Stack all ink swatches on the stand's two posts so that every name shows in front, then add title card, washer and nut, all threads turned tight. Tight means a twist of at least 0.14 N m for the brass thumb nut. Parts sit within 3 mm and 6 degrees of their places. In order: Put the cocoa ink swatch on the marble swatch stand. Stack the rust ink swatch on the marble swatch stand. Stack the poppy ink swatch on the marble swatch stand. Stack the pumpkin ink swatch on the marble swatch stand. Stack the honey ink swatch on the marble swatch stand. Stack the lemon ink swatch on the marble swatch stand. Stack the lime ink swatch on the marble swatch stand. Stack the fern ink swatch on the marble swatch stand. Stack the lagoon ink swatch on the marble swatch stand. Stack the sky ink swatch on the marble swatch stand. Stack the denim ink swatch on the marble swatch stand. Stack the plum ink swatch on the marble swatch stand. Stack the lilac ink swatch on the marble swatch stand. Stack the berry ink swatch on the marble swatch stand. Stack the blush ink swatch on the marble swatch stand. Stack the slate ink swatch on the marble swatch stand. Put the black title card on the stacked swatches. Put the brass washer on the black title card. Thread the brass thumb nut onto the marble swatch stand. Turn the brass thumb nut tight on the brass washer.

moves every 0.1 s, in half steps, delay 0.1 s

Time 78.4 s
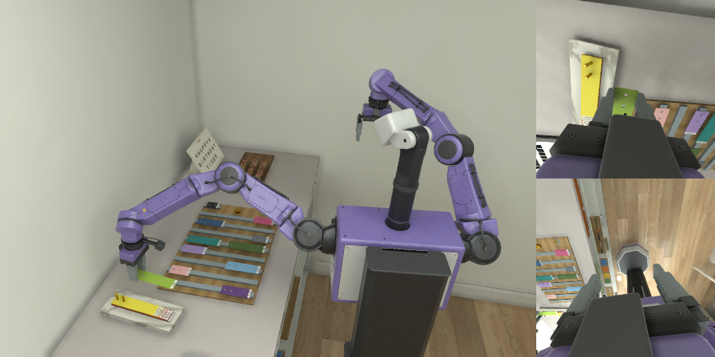C533 R593687608500600500600500491094e637659542 L392768518495600502529500596039e469684535

L444508427500504504500
L466514454
L483520479
L496516494
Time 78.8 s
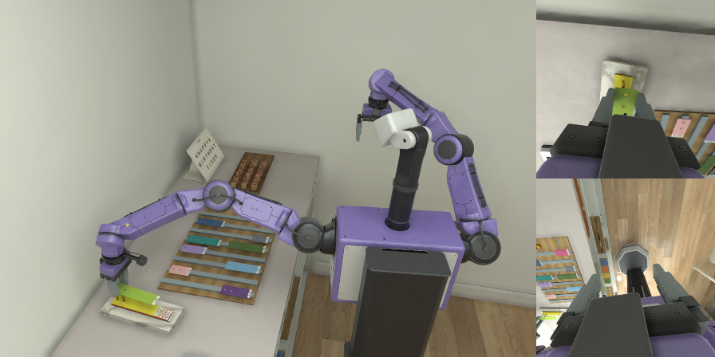C533 R593687607500600500600500491094e637659542 L380769502494600503531500595039e462693524

hold
hold
hold
hold
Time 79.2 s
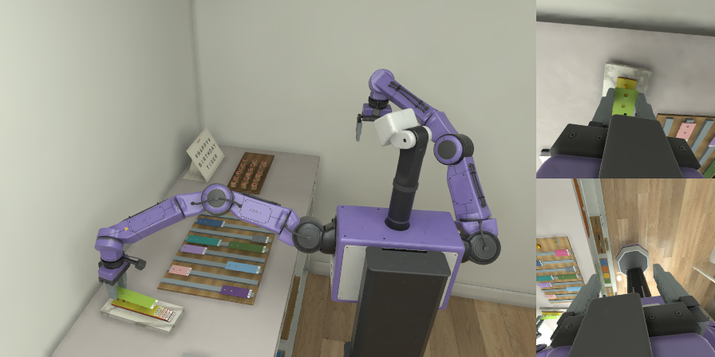C533 R593687608500600500600500491094e637659542 L379771501493600502531500595039e461695523

hold
L498502502
L496504502
L494508502
L496510502
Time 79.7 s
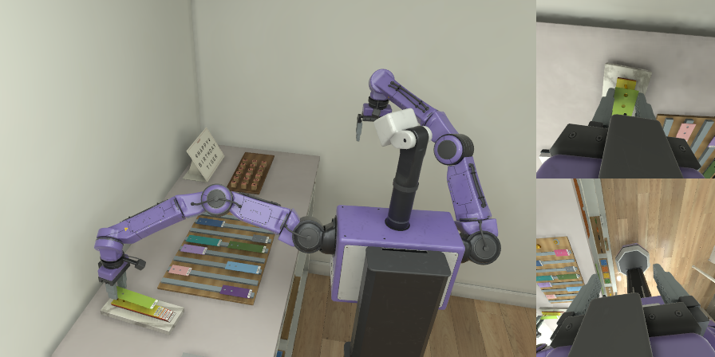C533 R593687608500600500600500491094e637659542 L379772502493600502531500595039e461695523

L498510500
L500510500
L502510500
L502510500
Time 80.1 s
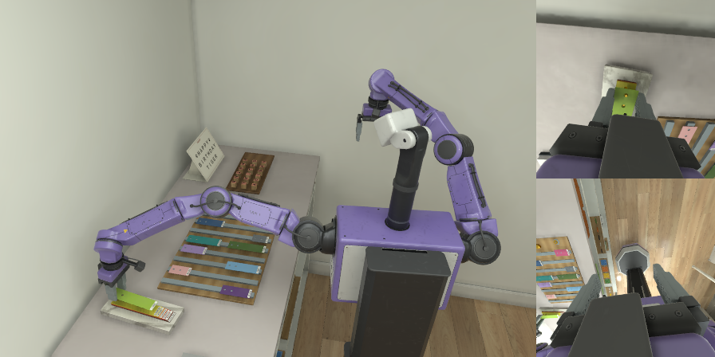C533 R593687608500600500600500491094e637659542 L379774502493600502531500595039e461696522

L500508500
L496504500
hold
L496504500
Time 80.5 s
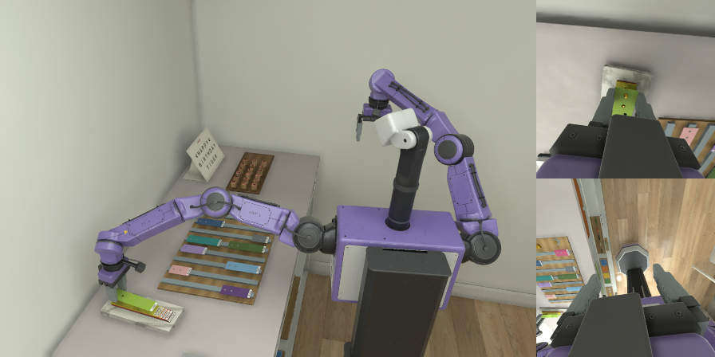C533 R593687608500600500600500491094e637659542 L378775502493600502531500595039e460697522

L500506500498500496500
L500510500498500492500
L502512500497500488500
L502512500497500488500
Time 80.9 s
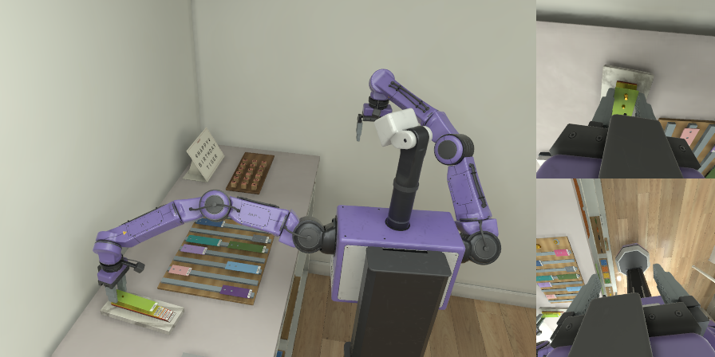C533 R593687608500600500600500491094e637659542 L378776502495600501531500595039e460699521

L502512500
L502512500
L502512500
L500512500
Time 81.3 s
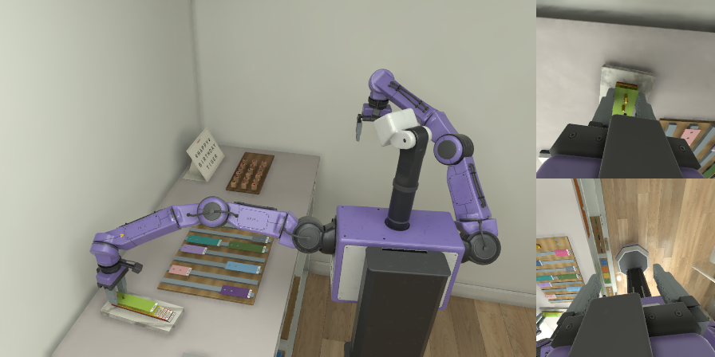C533 R593687607500600500600500491094e637659542 L379778502500600500531500595039e458703519

L500512500
L500510500
hold
hold
